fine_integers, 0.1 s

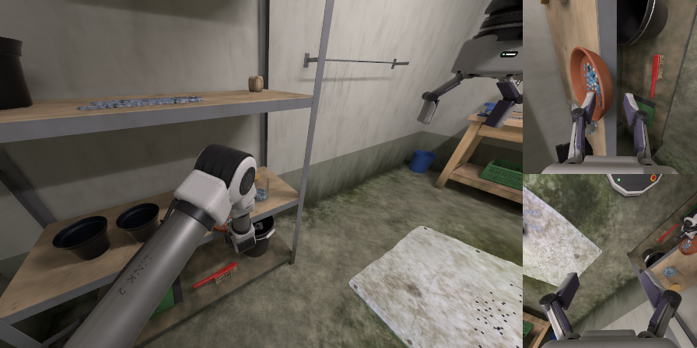R 564 -249 531, 0 0 -100, 0 100 0, 96. L 624 287 17, 60 49 -63, -49 -39 -78, 46. Camera 142 23 617, 84 23 -50, 26 -97 0
56377,-24887,53077,-3,-31394,0,9600,62409,28740,1733,-20706,9847,-4656,4617

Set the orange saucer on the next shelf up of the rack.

56381,-24862,53077,-2,-31405,0,9600,62676,28721,1593,-19196,9097,-5303,4616
